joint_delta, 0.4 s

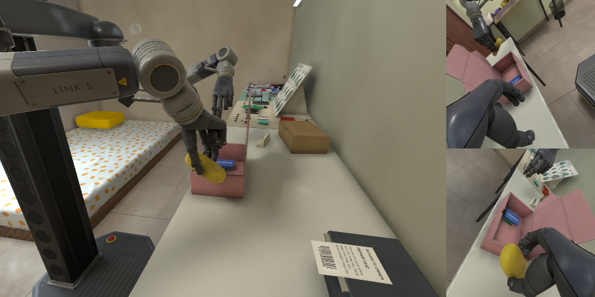R joints 51 86 -85 88 107 -62 -51, 523 -152 922, 16 -2 -99, 18 98 1, 45, tips 15 16 124, 24 77 125, 7 75 125, -10 43 56, -22 42 51. L joints 53 67 -57 80 96 -101 -63, 478 243 928, 0 -2 -100, -4 100 -2, 54, tips 15 -12 125, 24 -82 126, 7 -81 126, -10 -40 66, -21 -39 59. Torso joints 504. Base. Camera 636 -590 1149, -15 91 -39, 99 17 1

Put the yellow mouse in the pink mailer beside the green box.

R371504454493412592657485t501519496i499490499m500491498r500501500l501499501 L499502501500502499502501t500500500i500500500r500499500l500500500 T499 B500500500
